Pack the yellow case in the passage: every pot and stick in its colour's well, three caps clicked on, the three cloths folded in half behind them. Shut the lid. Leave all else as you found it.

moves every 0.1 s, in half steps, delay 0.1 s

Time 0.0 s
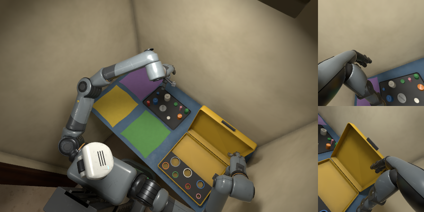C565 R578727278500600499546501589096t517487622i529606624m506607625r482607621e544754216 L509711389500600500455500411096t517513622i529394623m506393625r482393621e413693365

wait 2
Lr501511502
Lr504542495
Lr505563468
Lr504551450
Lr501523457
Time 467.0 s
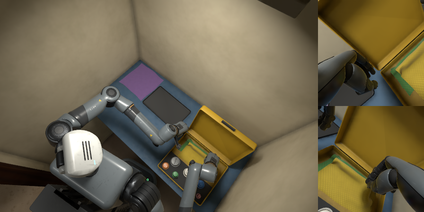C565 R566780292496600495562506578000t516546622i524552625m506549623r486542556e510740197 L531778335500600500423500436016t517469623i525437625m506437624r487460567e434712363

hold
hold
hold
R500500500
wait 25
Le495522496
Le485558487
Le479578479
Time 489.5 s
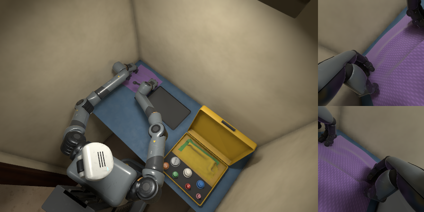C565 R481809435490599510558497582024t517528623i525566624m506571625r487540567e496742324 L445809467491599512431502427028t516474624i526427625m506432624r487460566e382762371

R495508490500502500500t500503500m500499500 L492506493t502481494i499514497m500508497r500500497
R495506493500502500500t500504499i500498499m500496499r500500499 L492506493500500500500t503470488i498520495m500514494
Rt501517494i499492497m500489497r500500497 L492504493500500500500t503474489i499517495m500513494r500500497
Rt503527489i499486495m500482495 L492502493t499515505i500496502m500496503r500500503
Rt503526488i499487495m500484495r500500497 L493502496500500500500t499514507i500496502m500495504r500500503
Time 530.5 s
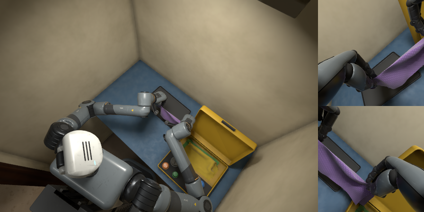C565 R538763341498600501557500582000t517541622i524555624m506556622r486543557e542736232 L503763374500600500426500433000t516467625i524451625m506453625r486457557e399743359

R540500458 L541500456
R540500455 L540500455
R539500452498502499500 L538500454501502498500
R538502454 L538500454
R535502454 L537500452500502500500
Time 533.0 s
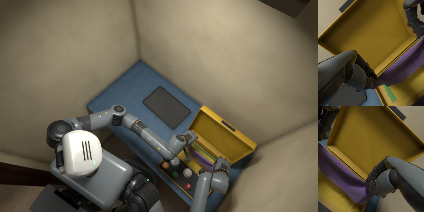C565 R576767283500600500559500581000t517541622i524555624m506556622r486543557e515720186 L541766316500600500424500435000t516465624i524451624m506453624r486457556e442728345

Lt502480493
hold
hold
hold
Lr500500501
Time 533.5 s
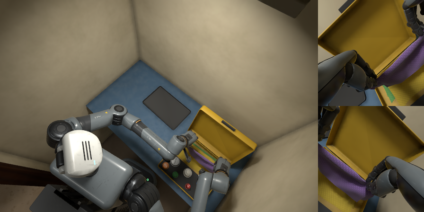C565 R576767283500600500559500581000t517541622i524555624m506556622r486543557e515720186 L541766316500600499424500435000t516465624i524451624m506453624r486457556e442728345

L499500502
hold
hold
hold
hold
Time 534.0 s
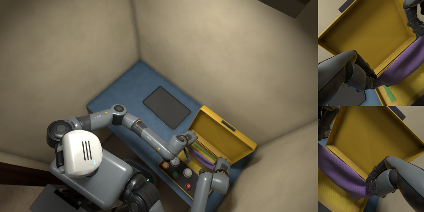C565 R576767283500600500559500581000t517541622i524555624m506556622r486543557e515720186 L541766317500600499424500435000t516465624i524451624m506453624r486457557e442728345

hold
hold
hold
hold
hold
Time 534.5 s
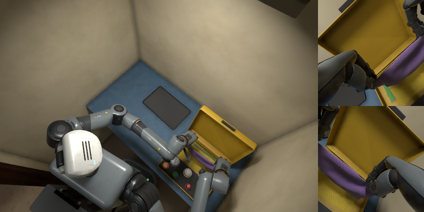C565 R576767283500600500559500581000t517541622i524555624m506556622r486543557e515720186 L541766317500600499424500435000t516465624i524451624m506453624r486457557e442728345

hold
hold
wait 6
Re485536508
Re474568520
R500498500e465594533
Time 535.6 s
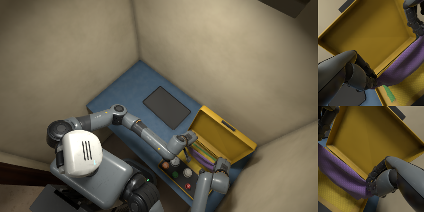C565 R576767283500600500559500581000t517541622i524555624m506556622r486543557e513726188 L541766317500600499424500435000t516465624i524451624m506453624r486457557e442728345

R500500500e469584539
R500500500500500500500e473570540
Re478554534
hold
L500498500
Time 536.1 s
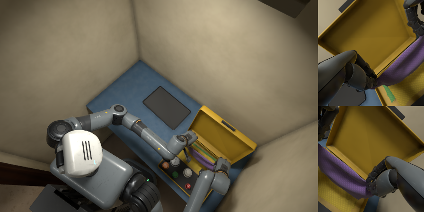C565 R576767283500600501559499581000t517541622i524555624m506556622r486543557e507741196 L541766317500600499424500435000t516465624i524451624m506453624r486457557e442728345

hold
hold
hold
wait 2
R497500497 L497500497e500492506
R495502493 L495502496e502488510
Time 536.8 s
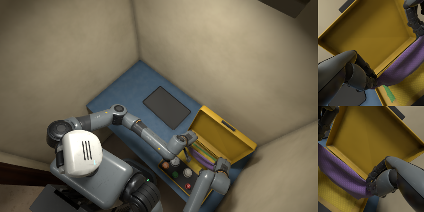C565 R576767283500600500559500581000t517541622i524555624m506556622r486543557e507742196 L541766317500600499424500435000t516465624i524451624m506453624r486457557e442728345

R492502491 L491504492e501488511
R491504489501500498500 L488504489503502500500e499490510
R489504488 L486504488e499488510
R488506487 L485506487e499490510
R486506485 L486506485e499490507
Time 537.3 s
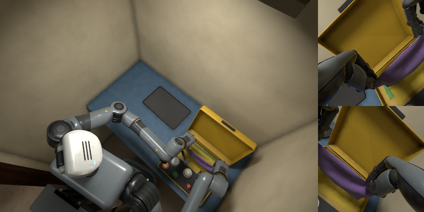C565 R573768280501600501559499581000t517541622i524555624m506556622r486543557e503742195 L538767314501600501423501436000t516465624i524451624m506453624r486457557e442725347

R486506485501502498500 L486506485500500500500e499490507
R488506484 L488504487501500498500e501488508
R489506485 L485506487e501490508
R488504487 L485506487e502488507
R488506487501500498500 L486506485500500500500e502486507
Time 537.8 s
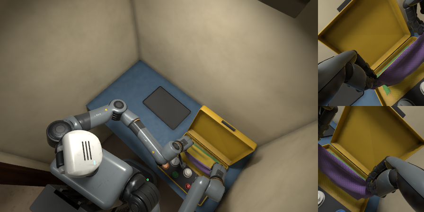C565 R570769276501600502560498580000t517541622i524555624m506556622r486543557e497741192 L535769310502600502423502436000t516465624i524451624m506453624r486457557e442722350

R489508485 L486506485e503486505
R488508487 L485506487501500498500e503486505
R489510488 L488508489e502488504
R492514491 L491514492e503490503
R497518495 L494516495
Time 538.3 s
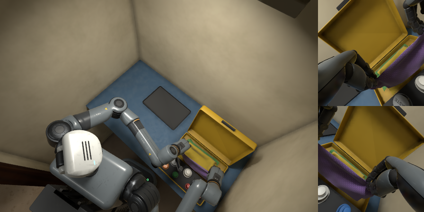C565 R567772273502600503560497580000t517541622i524555624m506556622r486543557e490740190 L532771307503600502423503436000t516465624i524451624m506453624r486457557e443719351

R500520500 L497518497t503477491i499511495m500509494
R503518503 L502520501t503473489i499513494m500510493e501498498
R506514505 L506518505t504470487i499515493m500512492e504488501
R511512509 L509512511t505467485i499516493m500513492e506484502
R512510513 L511510512t505464483i499518491m500514491e506484502
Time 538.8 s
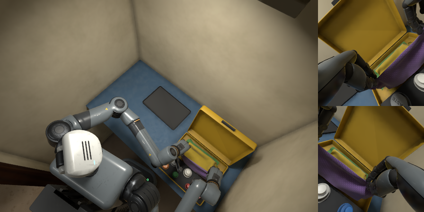C565 R567776273502600502560497580000t517541622i524555624m506556622r486543557e489741191 L532775307502600502423503436000t516465624i524451624m506454624r486457557e444718351

R512508513 L511508515t506463482i498519490m500515490e506484502
R512506513 L511508515e506482502
R512504513 L512506513500502500500e507482501
R511504509 L511504512e507482501
R508504507501500498500 L508504509e506488500
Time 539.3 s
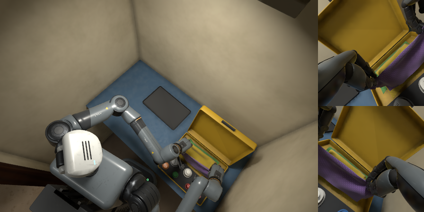C565 R571779277502600502560497580000t517541622i524555624m506556622r486543557e494743194 L536778311502600502423503437000t516464624i524450625m506454624r486457557e446712351

R506502505 L505502507
hold
hold
Lt505467484i498519491m500514491
Lt504474489i499515494m500510494r500500499
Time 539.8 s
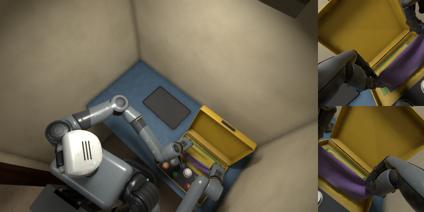C565 R572779278502600503559496580000t517541622i524555624m506556622r486543557e495744194 L536778312502600502423503437000t516464624i524450625m506454624r486457557e446712351

Lt502481493i499511495m500507496
Lt502481494i499511496
hold
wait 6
R498498499499500502500 L498502499r500500501
R496496499496500502500 L498504499
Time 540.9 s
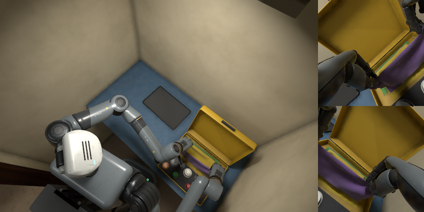C565 R572779278502600503559496580000t517541622i524555624m506556622r486543557e495744194 L536778312502600502423503437000t516465624i524450625m506453624r486457556e446712351

R494492498496500502500 L498508499499500502500
R493490496495500503500 L496510499497500503500
R490488494493500505500 L494512498497500503500
R488488492492500506500 L494514495499500504500
R488490489 L494512492
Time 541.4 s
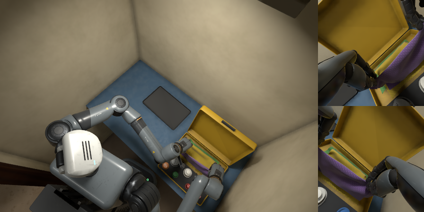C565 R569776276498600497560503580000t517541622i524555624m506556622r486543557e497742193 L535781311500600501423500437000t516465624i524450625m506453624r486457557e446713350

R488494489497500503500 L494510492
R486498488 L491510492
R486502488 L491510492
R489510491 L491510492
R494516495 L492512493
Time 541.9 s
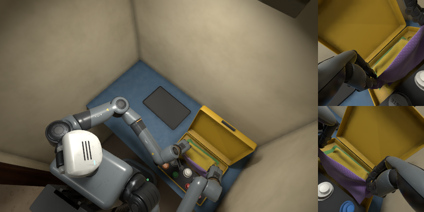C565 R566776273497600496560505580000t517541622i524555624m506556622r486543557e493741191 L533784309500600501423500436000t516465624i524450625m506453624r486457557e446715350

R500516497 L494512495
R501516498 L495512496
R502512501 L497508497
R502508501 L498506499
hold
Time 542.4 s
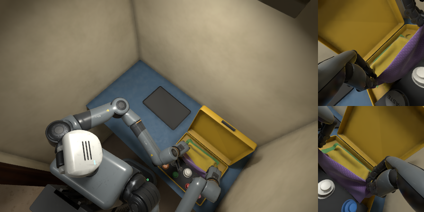C565 R566780273497600496560505580000t517541622i524555624m506556622r486543557e492741191 L532786308500600501423500437000t516465624i524450625m506453624r486457557e446716349

hold
hold
hold
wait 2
R502500501 L500500503
R503502503501500498500 L502502504
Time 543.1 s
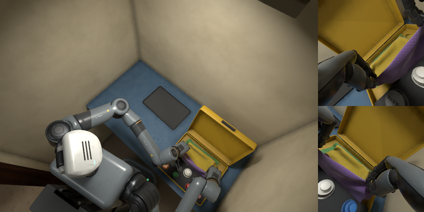C565 R566780273497600496560505580000t517541622i524555624m506556622r486543557e492741192 L532787308500600501423500437000t516465624i524450625m506453624r486457557e446716349

R506506505 L505504507501500498500
R509508508503500497500 L506504508
R512510511504500495500 L509504511500500497500
R512510511504500495500 L511506512500500497500
R512510511503500497500 L509506511503500497500t503479492i499512495
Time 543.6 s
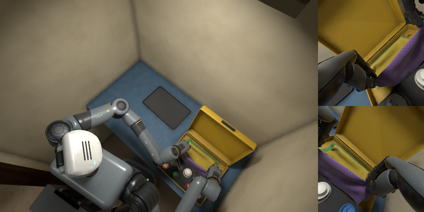C565 R568782275499600499559502580000t517541622i524555624m506556622r486543557e493743193 L534788310501600501423501436000t516465624i524450625m506453624r486457557e445717349

R511510512504500498500 L509506511t502481493i499511496
R511512509504500498500 L509508511
R511512509503500497500 L509508511
R512512511 L509508511e504496498
R511512512 L509508511
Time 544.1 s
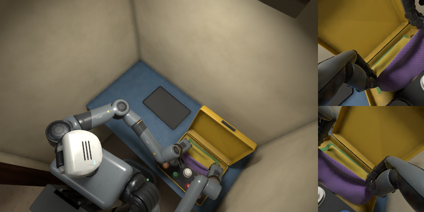C565 R571785278501600501559498580000t517541622i524555624m506556622r486543557e494745195 L537790313502600502423503437000t516465624i524451624m506453624r486457557e446717348

R511512512 L509508511t503479492i499511495
R511512509 L509506511t502480493i499510496
R511512509 L509508511
R511512509 L508508509
R512512511 L508508509t503479492i499511495
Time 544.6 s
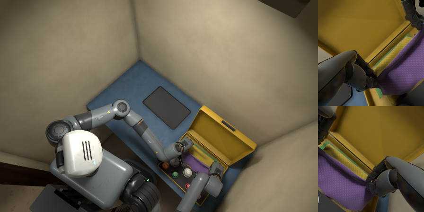C565 R574789281501600501559498581000t517541622i524555624m506556622r486543557e497747198 L540792315502600502423503437000t516465624i524450625m506453624r486457557e447717347

R511512512 L508508512t502480493i499511496
R509512511 L508508512t503479492
R509510508 L508506509t503476490i499513494m500510494
R508508507 L505504507t503477492i499513495m500509495r500500499
R505506504 L503504505t503479492i499511495m500508495
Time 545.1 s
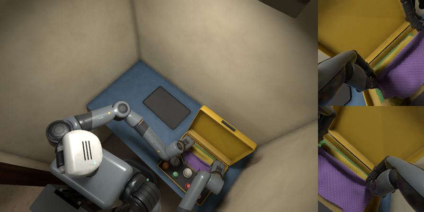C565 R577792284501600501559498581000t517541622i524555624m506556622r486543557e500749201 L542794318502600502423503436000t516465624i524450625m506453624r486457557e447718346

Lt502481493i499511496m500507496
Lt503479492i499512495m500508495
Lt502480493i499511496m500507496
Lt502481493
hold
